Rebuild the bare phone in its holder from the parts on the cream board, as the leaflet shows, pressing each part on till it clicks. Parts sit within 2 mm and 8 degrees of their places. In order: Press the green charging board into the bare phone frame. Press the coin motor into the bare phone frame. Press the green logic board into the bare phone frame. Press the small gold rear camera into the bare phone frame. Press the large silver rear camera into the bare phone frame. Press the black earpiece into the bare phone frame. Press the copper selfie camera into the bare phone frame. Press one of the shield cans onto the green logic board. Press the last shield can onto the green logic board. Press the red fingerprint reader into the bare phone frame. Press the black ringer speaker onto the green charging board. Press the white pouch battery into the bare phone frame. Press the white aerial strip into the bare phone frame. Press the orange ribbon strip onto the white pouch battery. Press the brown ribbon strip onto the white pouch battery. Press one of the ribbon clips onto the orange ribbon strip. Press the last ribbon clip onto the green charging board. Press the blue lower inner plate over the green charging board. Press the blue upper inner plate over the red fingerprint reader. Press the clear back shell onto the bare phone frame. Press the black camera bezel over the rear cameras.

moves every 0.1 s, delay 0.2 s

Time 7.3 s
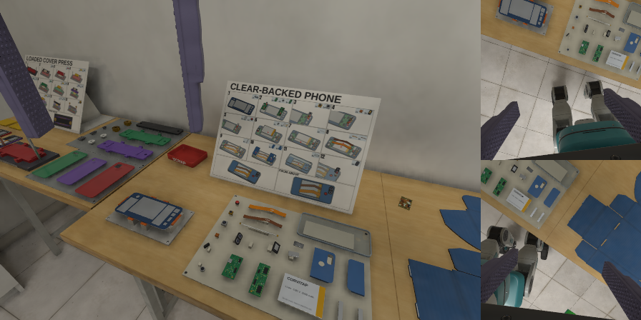C534 R571531286500600500600500508128e621498243 L471525298500600500600500508128e414478254 E496533

R500500499 B500501426
B500501427
B500500431
B500499437
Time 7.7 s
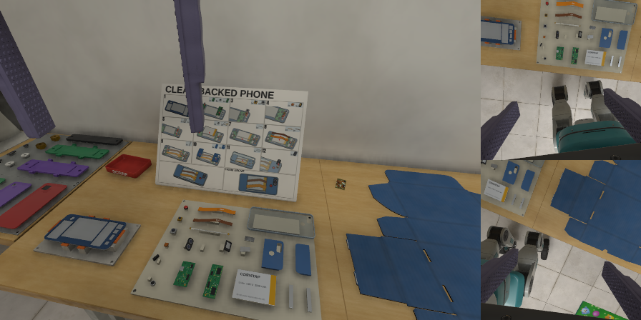C534 R571531286500600500600500508128e622498243 L471525299500600500600500508128e415478254 E496533

B500500446
B500500456
B500500468
B500500481
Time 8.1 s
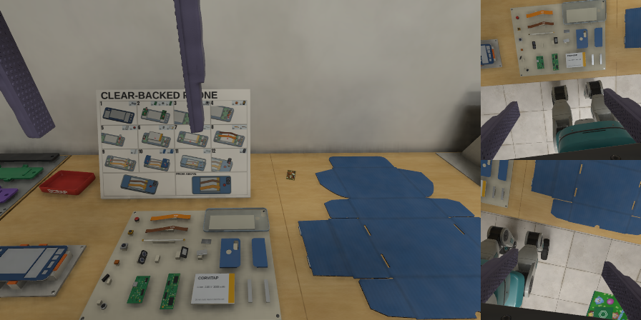C534 R571531286500600500600500508128e621499243 L471525299500600500600500508128e414478254 E496533

hold
L498500500
hold
hold
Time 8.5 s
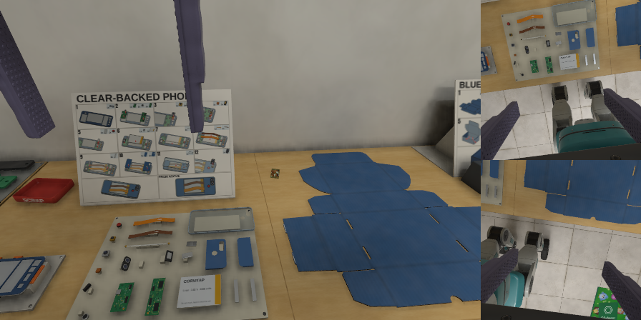C534 R571531286500600500600500508128e621498243 L471525299500600500600500508128e414478254 E496533

hold
E504502
E524509
E555521
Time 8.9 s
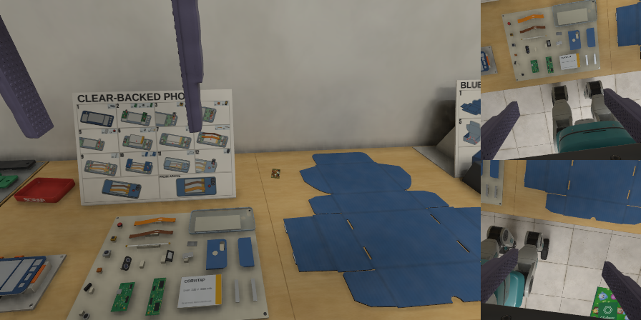C534 R571531286500600500600500508128e621498243 L471525299500600500600500508128e414478254 E496533

E585532
E602539
E599537
E575529
